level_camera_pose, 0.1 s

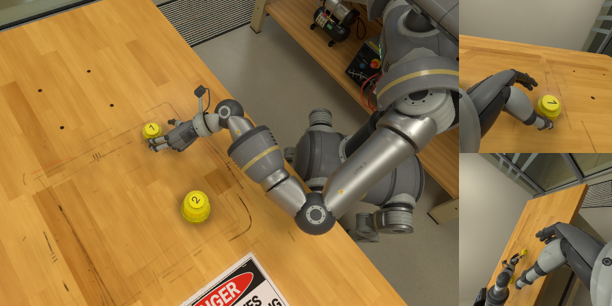R 168 553 850, -25 6 -97, -88 40 25, 81, tips 13 -10 103, 18 89 104, 3 90 105, -11 90 102, -24 88 86. L -77 773 460, -61 67 42, 57 0 82, 70, tips 13 2 104, 20 -80 105, 5 -81 105, -8 -34 55, -18 -33 50. Camera 1660, 12 88 47, 99 -14 0
R542638462475506403412540525081t500500500i500500500m500500500r500500500l500500500 L481693365439567542557500582070t500500500i500500500m500500500r500500500l500500500

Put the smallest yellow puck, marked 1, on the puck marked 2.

R542638463 L477698367439567542557500582070t500499500l500500499
